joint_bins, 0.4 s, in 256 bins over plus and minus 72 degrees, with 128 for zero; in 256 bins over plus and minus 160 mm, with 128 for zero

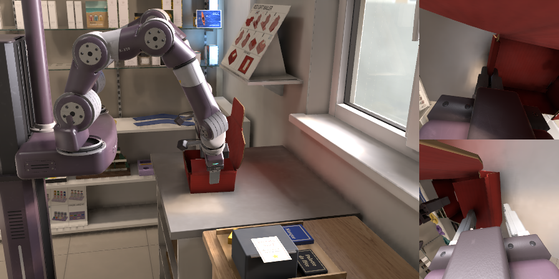R joints 10 20 45 90 59 41 -60, 437 -126 81, 11 55 -83, 1 -83 -55, 60. L joints -15 38 12 103 -2 25 13, 452 90 61, 4 0 -100, -5 -100 -1, 9. Torso joints 688. Base. Camera 178 -1361 598, 19 93 -31, 98 -20 1

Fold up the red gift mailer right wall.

121 127 128 128 132 124 131 140 128 128 128 128 128 128 128 19 128 128 128 128
